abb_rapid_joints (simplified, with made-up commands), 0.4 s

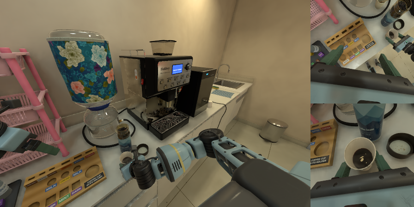R joints 71 32 -98 114 5 -70 88, 478 -64 39, 79 20 -58, 25 -97 0, 60. L joints 101 51 -74 113 88 -84 28, 464 193 291, 36 -23 -90, -56 -83 -1, 100. Torso joints 519. Base. Head -26 27. Camera 90 -41 574, 80 -39 -45, -44 -90 0
T_ROB_R: MoveAbsJ [70.7,32.1,-97.7,114.3,4.7,-69.7,87.8], v10, fine, tool0;
T_ROB_R: g_MoveTo 59.7;
T_ROB_L: MoveAbsJ [101.5,50.8,-74.4,112.7,87.7,-84.4,28.3], v10, fine, tool0;
T_ROB_L: g_MoveTo 100.0;
Set_torso [519.3];
Set_base [0.0,0.0,0.0];
Set_head [-26.3,26.9];

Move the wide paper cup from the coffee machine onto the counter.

T_ROB_R: MoveAbsJ [70.8,32.2,-97.9,114.4,4.8,-69.7,87.9], v10, fine, tool0;
T_ROB_R: g_MoveTo 94.7;
T_ROB_L: MoveAbsJ [101.4,50.8,-74.4,112.7,87.7,-84.4,28.3], v10, fine, tool0;
Set_head [-26.2,26.9];
